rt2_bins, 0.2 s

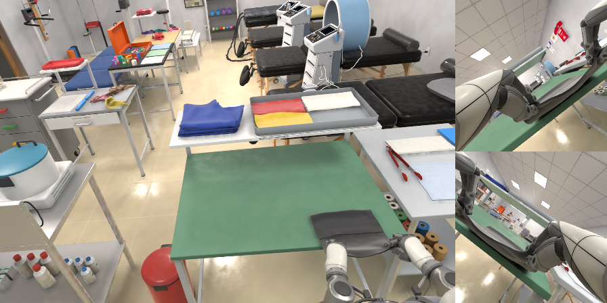R 497 -58 70, 67 11 -73, 72 12 68, 0, tips 17 43 134, 27 57 136, 4 55 136, -11 52 132. L 505 141 71, 66 -19 -73, -70 20 -68, 0, tips 17 -41 134, 26 -53 135, 3 -51 135, -11 -48 130. Base. Camera -148 493 1028, 82 0 -57, -7 -99 -10

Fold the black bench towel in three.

0 120 128 134 127 136 127 255 128 128 128 128 128 128 128 128 128 128 128 128 120 128 133 131 137 128 255 128 128 128 128 128 128 128 128 128 128 128 128 128 128 128
